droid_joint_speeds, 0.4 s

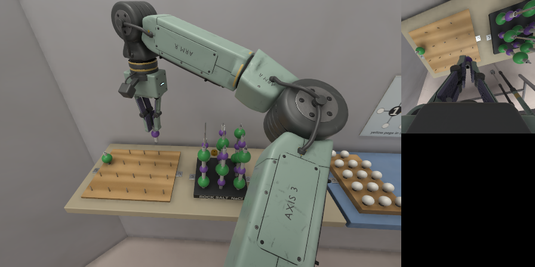R joints 30 117 -71 90 -62 107 -96, 667 180 224, 1 0 -100, -26 -97 0, 8. Torso joints 606. Camera 243 8 502, 81 8 -58, 9 -100 0

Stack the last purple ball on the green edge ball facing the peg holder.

[0.45, -0.02, 0.24, -0.05, 0.00, 0.24, -0.38, 0.93, 0.000]
